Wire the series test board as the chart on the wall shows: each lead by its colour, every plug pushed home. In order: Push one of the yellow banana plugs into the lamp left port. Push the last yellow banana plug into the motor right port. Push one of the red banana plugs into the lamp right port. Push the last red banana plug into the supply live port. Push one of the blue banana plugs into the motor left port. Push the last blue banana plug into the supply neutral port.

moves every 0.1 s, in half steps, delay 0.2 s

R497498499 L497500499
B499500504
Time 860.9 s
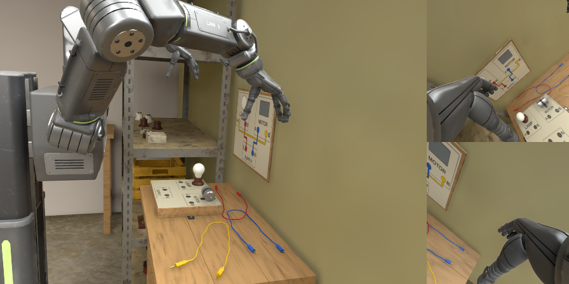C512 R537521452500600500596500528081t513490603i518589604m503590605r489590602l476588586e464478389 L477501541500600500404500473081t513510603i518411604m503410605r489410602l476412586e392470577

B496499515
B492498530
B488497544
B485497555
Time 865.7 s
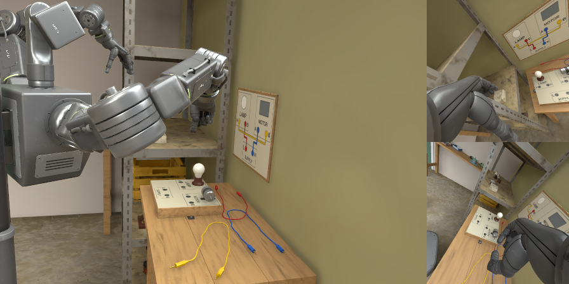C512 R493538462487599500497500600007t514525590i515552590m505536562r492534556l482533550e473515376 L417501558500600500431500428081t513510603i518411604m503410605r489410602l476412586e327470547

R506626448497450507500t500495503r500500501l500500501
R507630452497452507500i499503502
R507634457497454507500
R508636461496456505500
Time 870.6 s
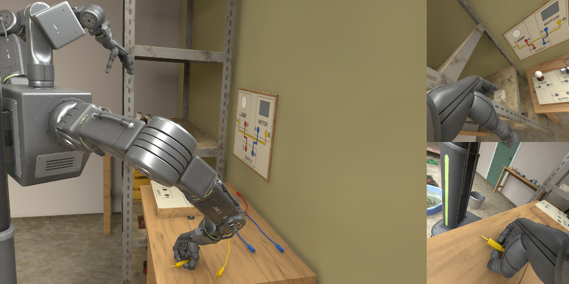C512 R493618438482597485435500576008t515525590i515554591m505536563r492534556l482533550e485529384 L418501558500600500431500428081t513510603i518411604m503410605r489410602l476412586e327470547

Rt499500500
Rt499499500
hold
Rt500505500i500495500
Ri501495500
Ri501495500
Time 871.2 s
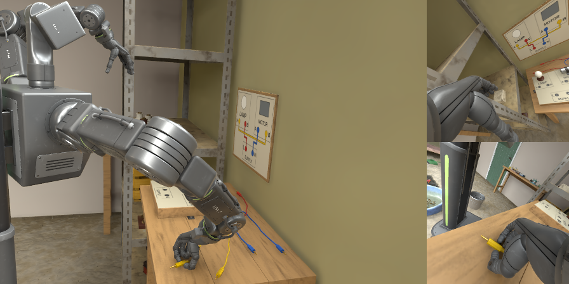C512 R493618438482597485435500576009t514524590i515554592m505536563r492534556l482533550e485529384 L418501558500600500431500428081t513510603i518411604m503410605r489410602l476412586e327470547

Ri501495500
Rt501503497i501493496m500500499r500500499
Rt502512492i503486490m500500497r500500498l501500498
R499500498t503520486i504481484r500500497
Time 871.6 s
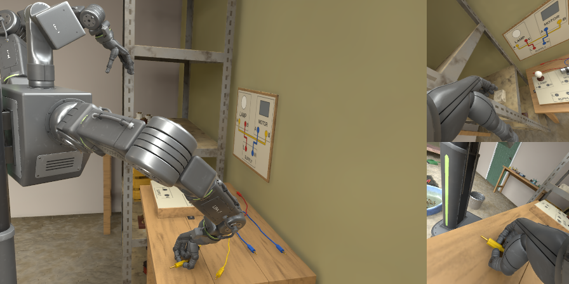C512 R493618438482597485435500576003t514528591i515550592m505536563r492534556l482533550e485529384 L418501558500600500431500428081t513510603i518411604m503410605r489410602l476412586e327470547

Rt503520487i504482486m500500497
Rt503521488i504481487m500500497r500500498l501500498
Rr500500498
Rt503520488m500500497r500500498l501500498
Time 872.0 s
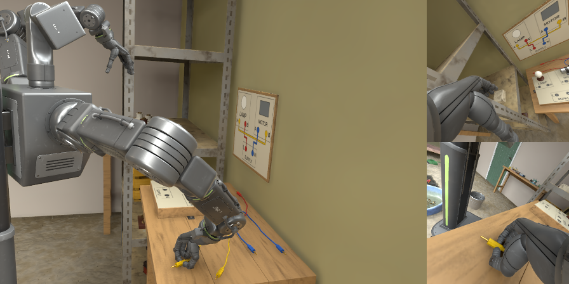C512 R493618438482597485435500576000t515530588i516547590m505536560r492534553l482533548e485529384 L418501558500600500431500428081t513510603i518411604m503410605r489410602l476412586e327470547

Rr500500498l500500498
hold
Rm500500498r500500498l500500498
Rt504519488m500500498r500500498l500501498
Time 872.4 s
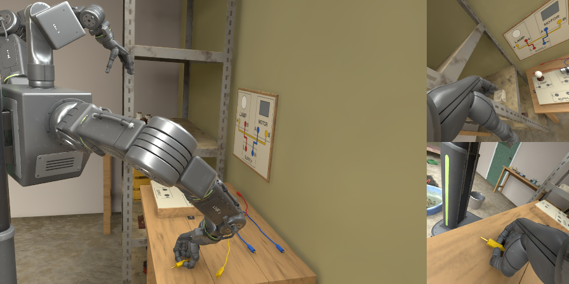C512 R493618438482597485435500576000t514530589i516548591m505537556r492533551l483533546e485529384 L418501558500600500431500428081t513510603i518411604m503410605r489410602l476412586e327470547

R498494501t504516490i504483488m500500498 L496494501
R498488501t503515492i503484490m500501498r500501498 L496486501
R498478504502500499500t503514492i503485491l500501499 L496474501501506502500
R497470507t502513493i503486492 L493464500504512502500
R495458518504500495500r500501499 L491466501506522506500
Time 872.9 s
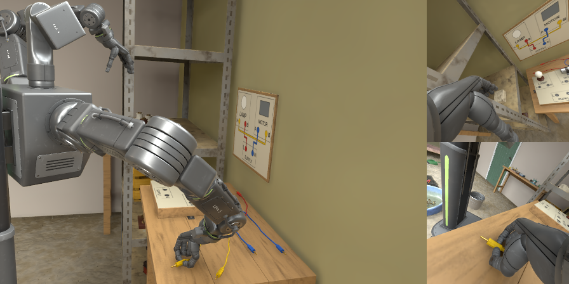C512 R493617438482597484435500576000t515530589i515548591m505537553r492534548l482534544e485529383 L418499558500600500431500428081t513510603i518411604m503410605r489410602l476412586e327470547

R494450531506500491500i503486491l500501500 L489472502509528506500
R492444549509500489500t502512494r499501500 L488486503511536509500
R492444563512500485500i503487491r499501500 L486498504514542510500
R491448573515502483500 L484508506516546509500e482520517
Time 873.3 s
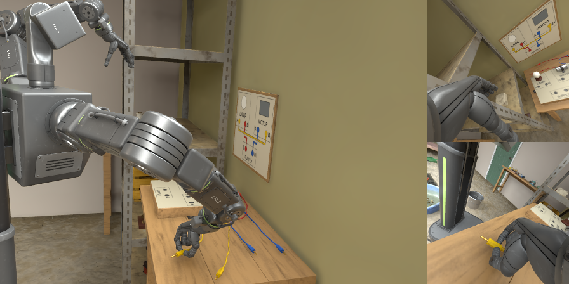C512 R492611442485598487435500576000t515530589i515548592m505538553r492535547l482535543e483526382 L417494559497600504423500437081t513510603i518411604m503410605r489410602l476412586e327470548

R491454580517502482500i503487492 L484516506517548508500e477520513
R489460584517502482500 L483522504516548506500
R488464587518502481500 L483526504518548505500
R489468589517502479500 L483530504518548505500
